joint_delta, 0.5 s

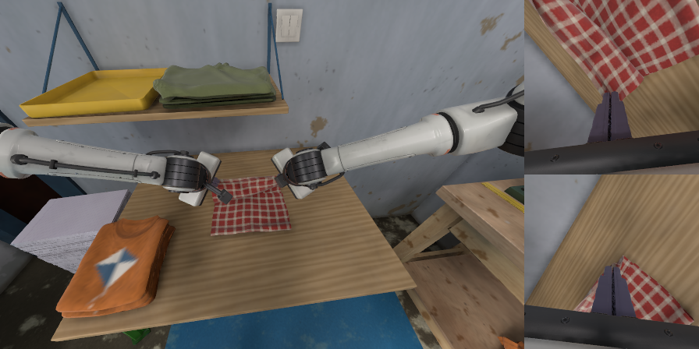R joints 104 30 -121 111 -133 60 -19, 574 -115 961, 66 4 -75, -65 -47 -60, 2. L joints 105 28 -122 110 48 -59 -18, 575 109 962, 65 -4 -76, -66 46 -59, 1. Torso joints 405. Base. Head -6 43. Camera 153 -8 1379, 73 -7 -68, -10 -100 0

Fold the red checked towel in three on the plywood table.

R439511549480383541701498 L440515546487378453708499 B500500500
